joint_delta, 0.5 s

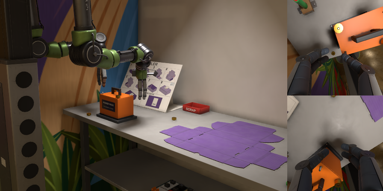R joints -5 -4 97 32 -68 125, 478 -134 937, 1 -1 -100, -58 -82 0, 30, tips 0 -24 146, 12 23 146, -12 23 146. L joints -10 -4 104 41 -107 86, 404 94 979, 0 0 -100, -41 -91 0, 31, tips 0 24 146, 12 -23 147, -12 -23 147. Torso joints 813. Base. Camera -584 -1236 1285, 68 70 -22, 72 -70 1

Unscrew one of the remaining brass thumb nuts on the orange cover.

R346390662430512649499t500500500i500500500m500500500 L469612328483505407499t500501500i500500500m500500500
